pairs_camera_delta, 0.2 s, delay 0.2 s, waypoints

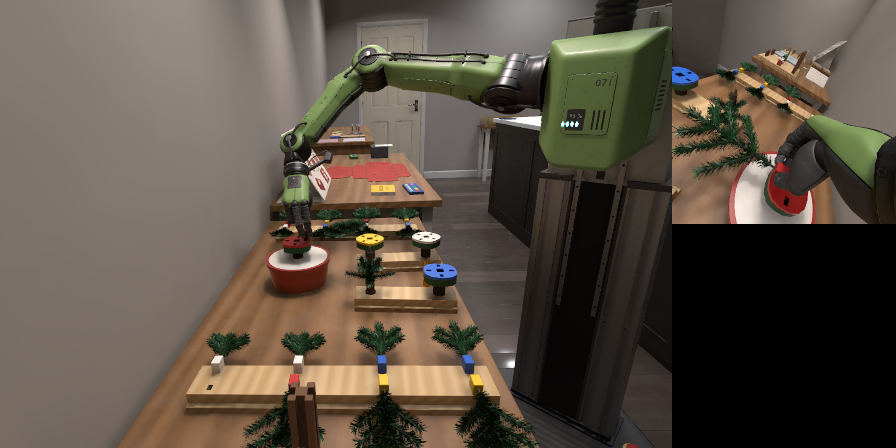R -73 16 917, 13 95 29, -9 30 -95, 9, tips 15 35 124, 24 59 125, 7 59 125, -10 43 56. Base. Camera 1170, -5 -94 -32

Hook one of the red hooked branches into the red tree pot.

position x=+0 y=+4 z=+2 rotation rx=+0.0 ry=+0.0 rz=+0.9 grip=-9 thumb thumb_x=+1 thumb_y=+19 thumb_z=-7 index index_x=-2 index_y=-8 index_z=-3 middle middle_x=-1 middle_y=-9 middle_z=-4 ring ring_x=+0 ring_y=-1 ring_z=+0 | base forward=+0 left=+0 turn_left=+0.0
